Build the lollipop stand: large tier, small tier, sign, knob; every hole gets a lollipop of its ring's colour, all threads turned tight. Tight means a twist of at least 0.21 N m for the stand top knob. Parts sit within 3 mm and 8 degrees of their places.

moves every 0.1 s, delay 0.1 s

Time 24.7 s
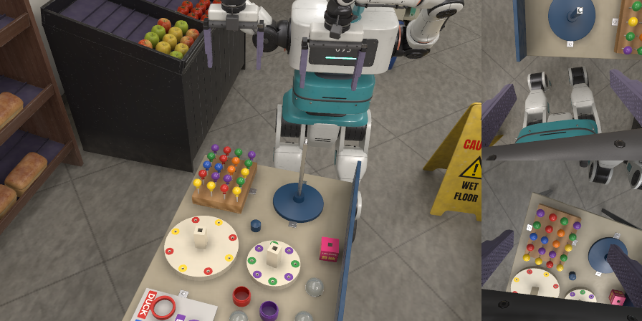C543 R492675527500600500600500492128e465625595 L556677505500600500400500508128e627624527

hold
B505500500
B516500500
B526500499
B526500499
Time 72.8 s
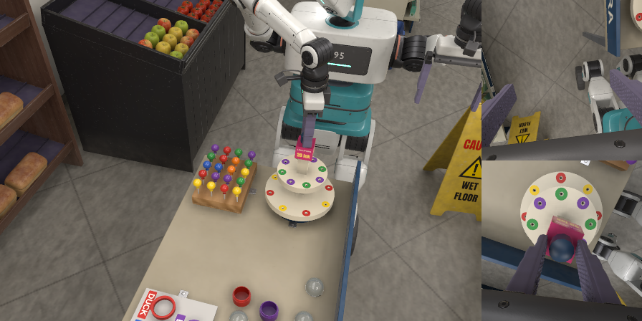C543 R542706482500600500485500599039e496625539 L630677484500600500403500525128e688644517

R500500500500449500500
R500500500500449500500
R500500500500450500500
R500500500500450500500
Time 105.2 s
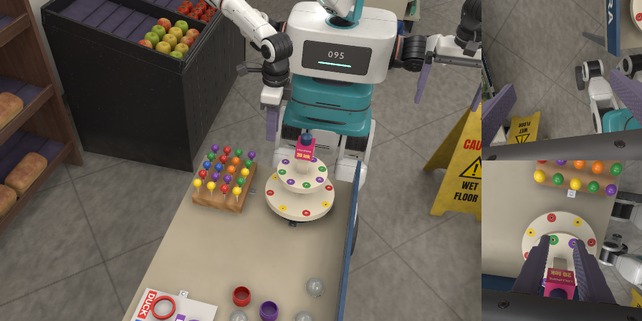C543 R517706486501600500521500598032e477628549 L630677484500600500403500525128e688645517

R460530507500484501500e464531509
R460530507500483501500e468530511
R460530507500483500500e471531513
R461530507500484500500e473532514
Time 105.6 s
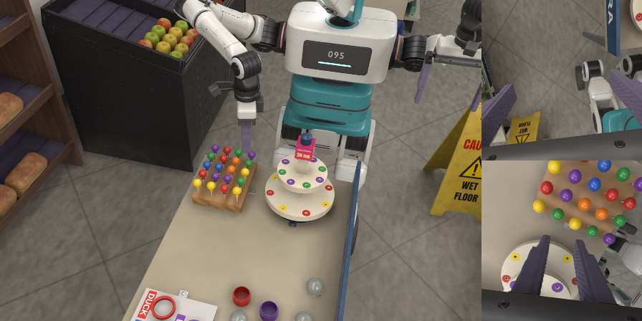C543 R496721489500600500492500600032e457645554 L630677484500600500403500525128e688645517

R460530507500484501500
R460530507500483501500
R461529507500484500500e483528515
R464528506500485500500
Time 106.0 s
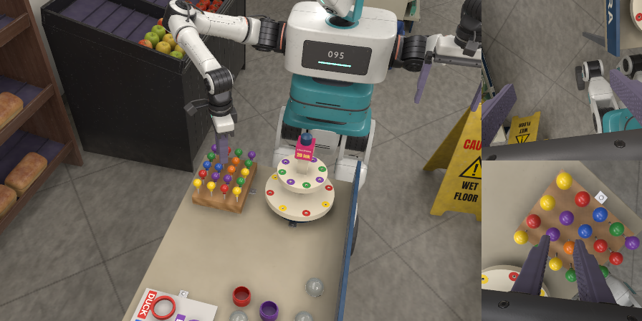C543 R478735492500600500467500594032e448658561 L630677484500600500403500525128e688644517

R468526505500487501500
R481520503499492501500
R493514501499497500500
R498507500500499500500
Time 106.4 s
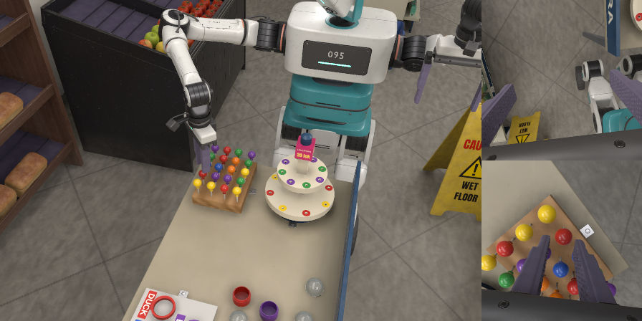C543 R467745494500600500452500588032e445663564 L630677484500600500403500525128e688644517

R499502500
hold
hold
R501506500
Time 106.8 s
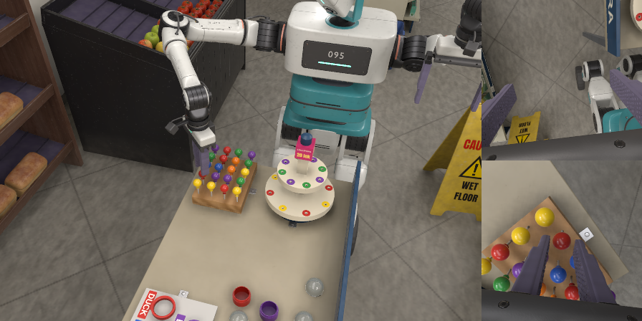C543 R467746494500600500452500588032e445664564 L630677484500600500403500525128e688644517

R500513500
R500515501
R500513500
R500508500
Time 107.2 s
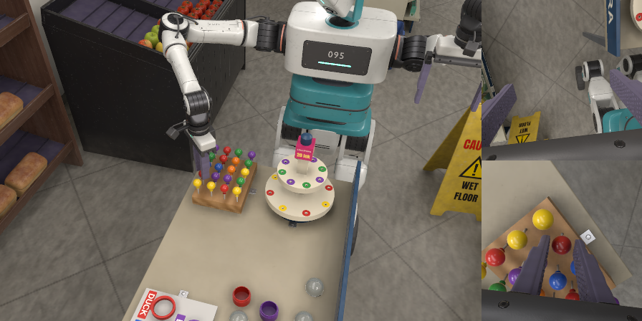C543 R467752494500600500452500588032e445666563 L630677484500600500403500525128e688644517

R500502500
hold
R500499500500500500488
hold
R500500499
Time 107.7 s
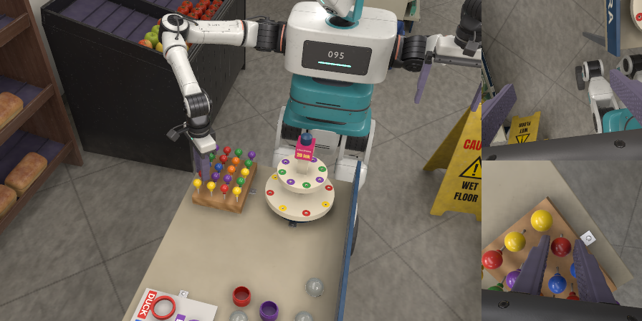C543 R467752494500600500452500588025e445666563 L630677484500600500403500525128e688644517

hold
hold
hold
R500494500
R500486500
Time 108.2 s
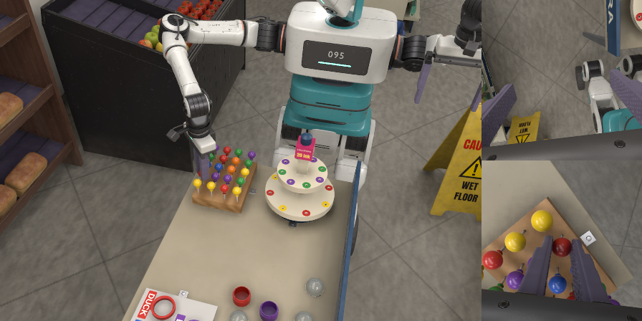C543 R467752494500600500452500588025e445665563 L630677484500600500403500525128e688644517

R501473500
R501462500
R505456499500501500500
R512456499501503500500
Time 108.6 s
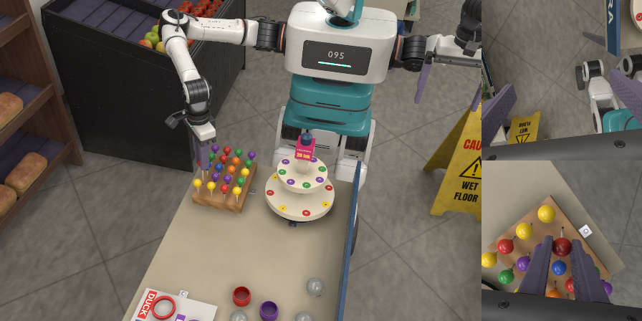C543 R467739494500600500452500588024e445663565 L630677484500600500403500525128e688644517

R525465496502505500500
R537477492502507501500
R544491489502509501500
R546500487502510500500
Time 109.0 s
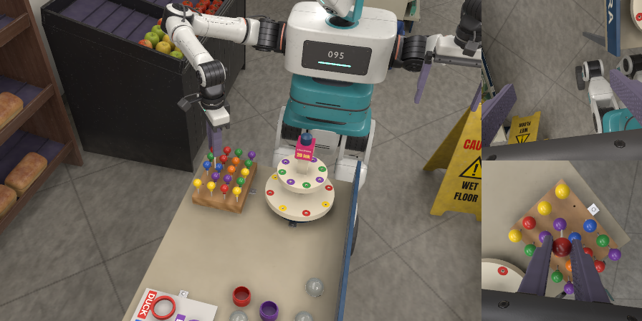C543 R483725491499600502462498593024e451654557 L630677484500600500403500525128e688644517

R547505485502509500500
R547505484501509500500e525490467
R545507483501510500500e527492468
R544509483502510500500e529497468
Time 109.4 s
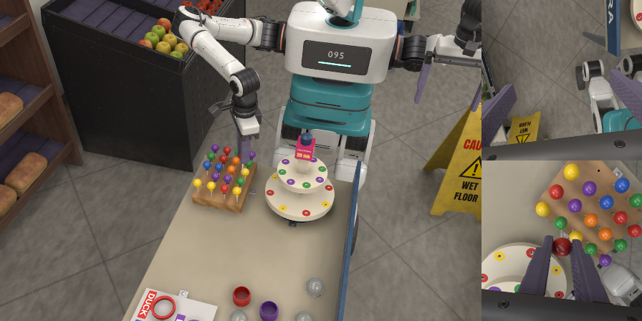C543 R504727484499600505477494597024e462650542 L630677484500600500403500525128e688644517

R540511484502508500500e528500471
R535511485501507500500
R523510490500505500500
R512508495
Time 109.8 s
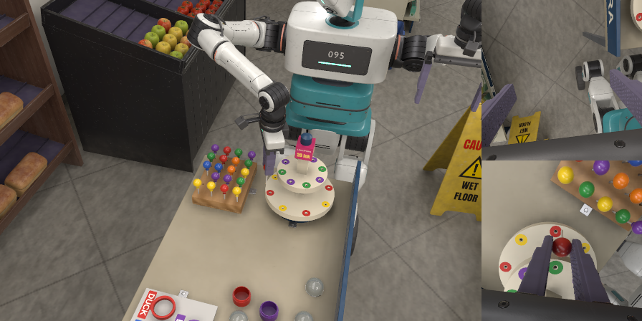C543 R519732478499600508487492599024e474651531 L630677484500600500403500525128e688644517

R504505498499501499500
hold
hold
hold
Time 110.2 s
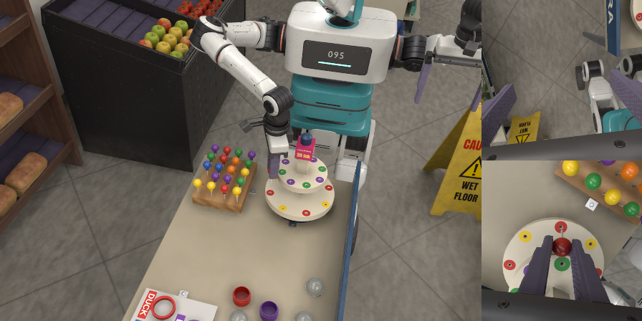C543 R520734478500600507488493599024e474652530 L630677484500600500403500525128e688644517

R499505500
R499511500500500498500
R499514500
R499515500
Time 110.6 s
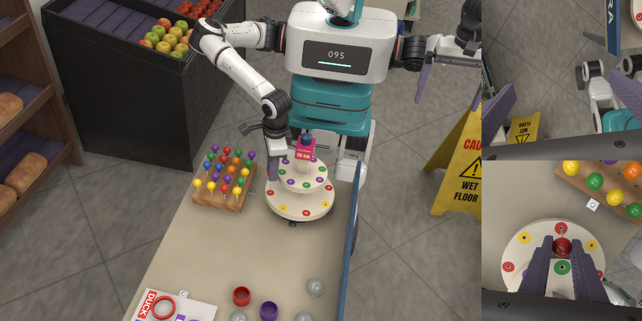C543 R520738478501600508488493599024e473654530 L630677484500600500403500525128e688644517

R500513500
R500511500
R500508500
R500504500500500500510
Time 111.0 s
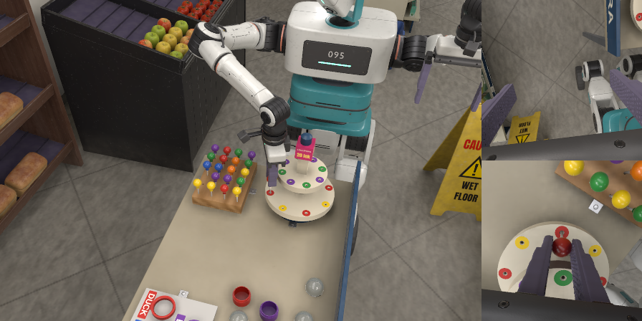C543 R519743478501600507488493599024e473656529 L630677484500600500403500525128e688644517

R500502500500500500508
hold
hold
hold
